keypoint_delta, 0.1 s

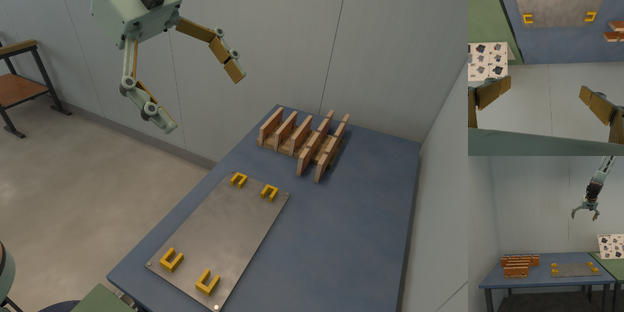R -44 245 455, 60 71 -36, 61 -12 78, 176. Base. Camera 743, 0 63 78, 100 1 0

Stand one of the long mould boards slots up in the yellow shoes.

R511530508473531523499504508 B500500500
